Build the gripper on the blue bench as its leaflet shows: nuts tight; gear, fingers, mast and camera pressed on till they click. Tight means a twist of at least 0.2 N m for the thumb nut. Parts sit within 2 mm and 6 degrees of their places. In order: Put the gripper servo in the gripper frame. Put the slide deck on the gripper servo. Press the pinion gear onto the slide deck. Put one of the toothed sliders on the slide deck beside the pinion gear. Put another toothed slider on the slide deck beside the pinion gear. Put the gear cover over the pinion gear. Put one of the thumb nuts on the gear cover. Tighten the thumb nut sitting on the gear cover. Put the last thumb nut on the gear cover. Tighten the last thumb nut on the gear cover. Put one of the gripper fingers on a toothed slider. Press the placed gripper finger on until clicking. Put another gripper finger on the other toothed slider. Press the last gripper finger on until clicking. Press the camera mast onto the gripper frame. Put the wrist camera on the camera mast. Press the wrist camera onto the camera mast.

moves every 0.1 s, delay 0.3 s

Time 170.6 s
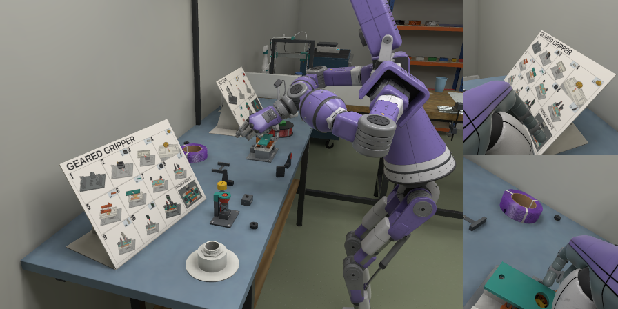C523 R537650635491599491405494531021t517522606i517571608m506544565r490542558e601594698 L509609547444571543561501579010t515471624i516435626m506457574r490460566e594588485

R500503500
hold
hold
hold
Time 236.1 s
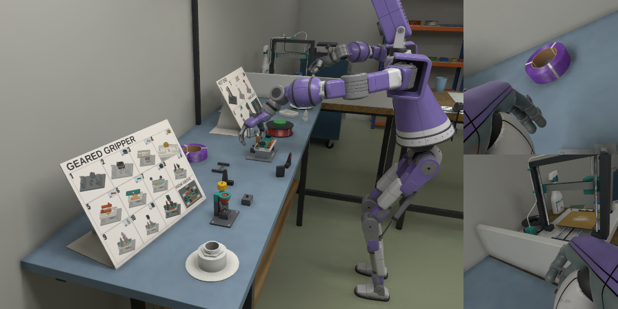C523 R613610813429571497496500600030t516516607i516578608m506544574r490540566e719582813 L523646624500600499598500521053t520483625i523416626m506416625r490460566e614581597

L499501485t492502500
L493501486t491499500
L488500490t492496500
L486500498t495493500
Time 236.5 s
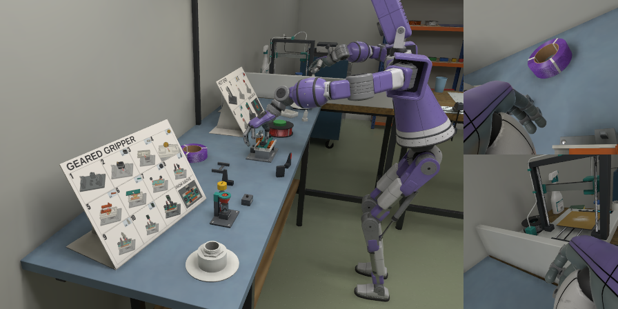C523 R613609813429571497496500600030t516516607i516578608m506544574r490540566e719582813 L527646621500600500598500521061t521492625i523416626m506416625r490460566e617581593

L486500505t499491500
L490500511t503491500
L494500515t506491500
L500500516t511494501
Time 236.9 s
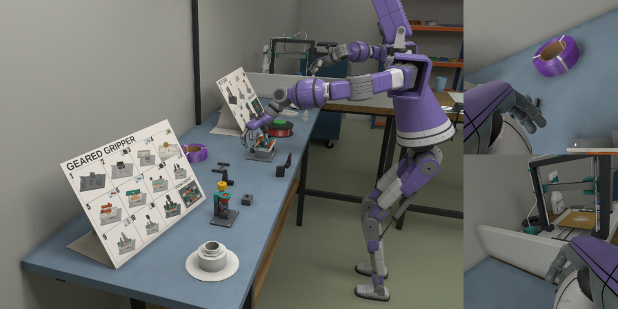C523 R613609812429571497496500600030t516516607i516578608m506544574r490540566e719582813 L524646617500600500598500521066t509497624i523416626m506416625r490460566e616582595

L506500516t513498501
L511500513t514504502
L514501507t514513502
L514502497t509517502
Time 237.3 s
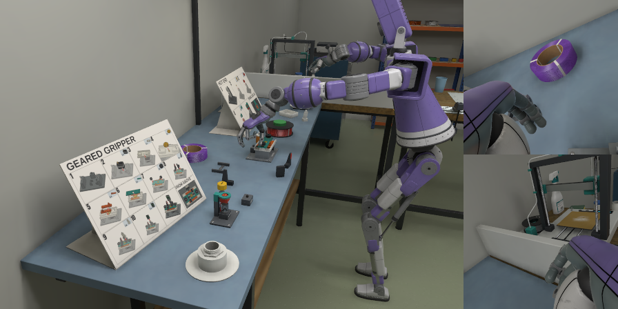C523 R613609812429571497496500600030t516516607i516578608m506544574r490540566e719582813 L521646620500600499598500521052t503482622i523416626m506416625r490460566e614582598

L511501489t503517501
L504500487t499511500
L498500487
L492500490t495500500e498497503
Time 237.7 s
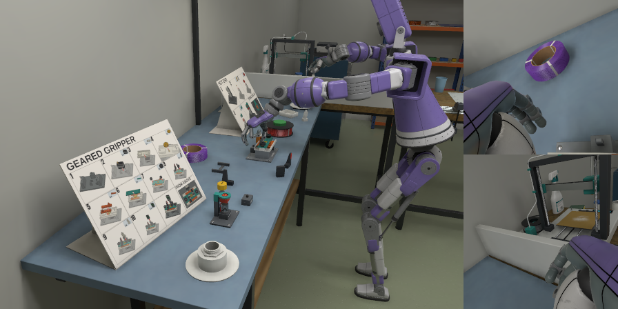C523 R613610813429571497496500600030t516516607i516578608m506544574r490540566e719582814 L525646624500600499598500521052t521482624i523416626m506416625r490460566e616582595

L489500493t493495500
L487500499t493491500
L486500504t495487500
L488500510t500486500
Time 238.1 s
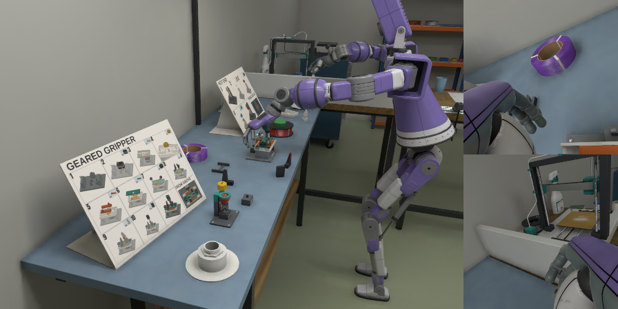C523 R613609813429571497496500600030t516516607i516578608m506544574r490540566e719581813 L526646619500600500598500521068t522499624i523416626m506416625r490460566e617582593

L493499516t506487501
L500499518t510489501
L506500517t514495502
L510500513t515502502
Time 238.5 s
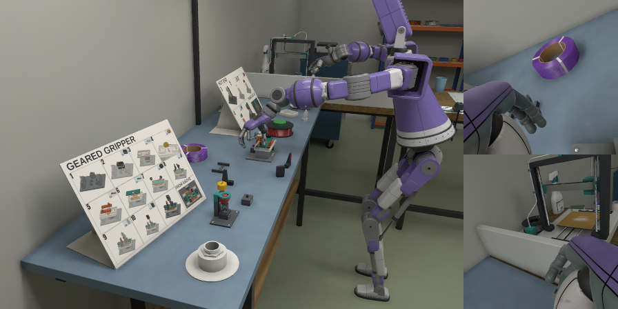C523 R613609812429571497496500600030t516516607i516578608m506544574r490540566e719581813 L522647618500600499598500521064t506495623i523416626m506416625r490460566e614582597

L514501507t514511502
L514502497t507514501
L511501491t502513500
L506500493t496509500
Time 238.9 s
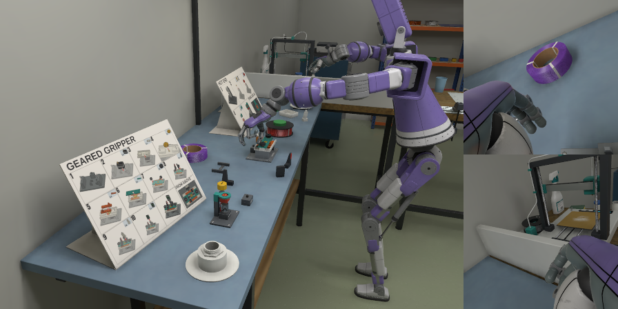C523 R613609813429571497496500600030t516516607i516578608m506544574r490540566e719581813 L523646623500600500598501520045t515476623i523416626m506416625r490460566e614581597

Lt494507500
Lt493503500
Lt495499500
L499501500t497497500
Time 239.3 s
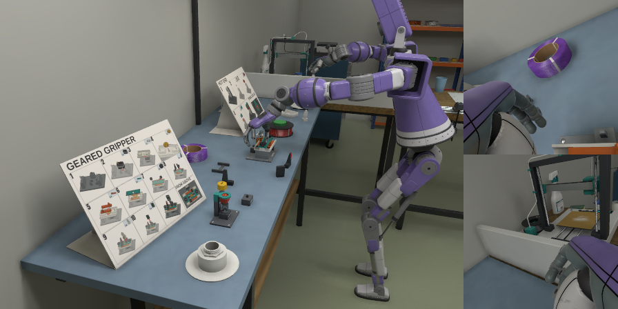C523 R613609813429571497496500600030t516516607i516578608m506544574r490540566e719581813 L527646621500600500598500521061t523491624i523416626m506416625r490460566e617581594

L498501494t498497500
L497500489t498496500
L493500488
L488500492t497493500
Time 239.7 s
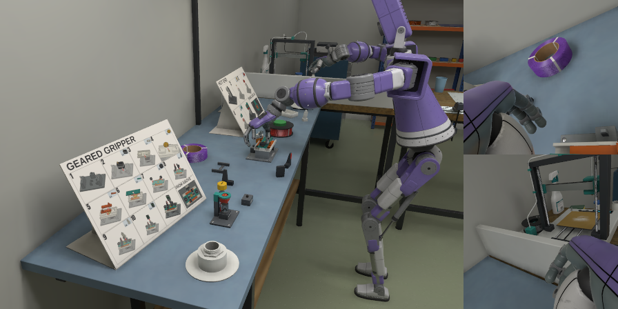C523 R613609813429571497496500600030t516516607i516578608m506544574r490540566e719581813 L527646621500600500598500521063t516494624i523416626m506416625r490460566e617581593

L486500498t498491500
L486500505t501489500
L489500511t504489500
L494500516t507491501e493497510
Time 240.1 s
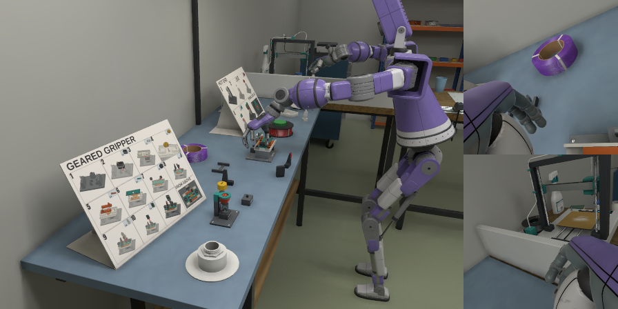C523 R613609812429571497496500600030t516516607i516578608m506544574r490540566e719581813 L525647617500600499598500521066t513497624i523416626m506416625r490460566e617582594

L501500517t510496501
L507500516t513501501
L512500510t511507501
L514501502t506511501
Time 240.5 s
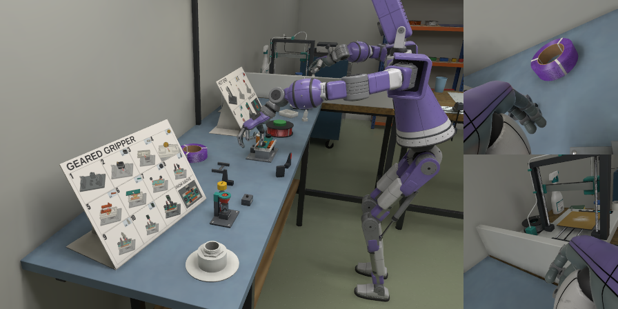C523 R613609812429571497496500600030t516516607i516578608m506544574r490540566e719581813 L521647619500600499598500521053t506484623i523416626m506416625r490460566e614582598

L512500495t502509500
L509501490t499507500
L504500488t497505500
L499500486t494503500
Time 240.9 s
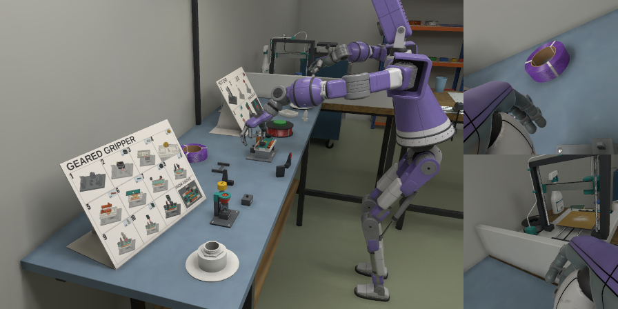C523 R613610813429571497496500600030t516516607i516578608m506544574r490540566e719581813 L525646624500600499598500521055t521485624i523416626m506416625r490460566e615581596

L493500488t493500500
L488500491t491497500
L486500498t492492500
L486500505t496489500
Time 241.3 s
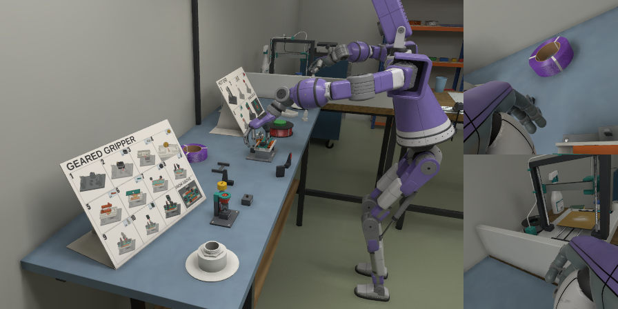C523 R613609813429571497496500600030t516516607i516578608m506544574r490540566e719581813 L527646620500600500598500521064t523494624i523416626m506416625r490460566e618581593

L489500511t501488501
L493500515t506488501
L500500516t511490501
L505500517t514494501
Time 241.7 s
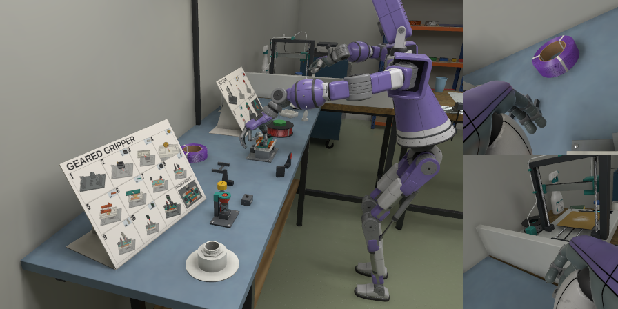C523 R613609812429571497496500600030t516516607i516578608m506544574r490540566e719581813 L523647617500600499598500521067t508498623i523416626m506416625r490460566e615582596

L510500514t516499502e503495496
L513500511t516506502
L514501503t516517503
L512503493t512523502
